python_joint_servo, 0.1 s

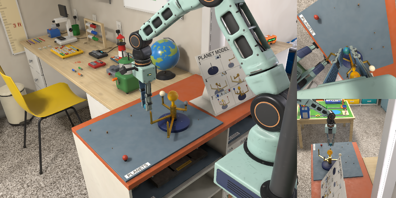R joints 0 32 11 96 -7 53 -66, 541 77 159, 0 0 -100, 99 -17 0, 25. Torso joints 321. Camera -286 645 747, 71 -50 -49, -60 -79 -7
arm.servo_j([-0.009, 0.559, 0.190, 1.670, -0.126, 0.927, -1.155])
arm.gripper.move(0.025)
torso.move(0.321)

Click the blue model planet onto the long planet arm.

arm.servo_j([0.003, 0.554, 0.190, 1.683, -0.125, 0.918, -1.166])
arm.gripper.move(0.015)
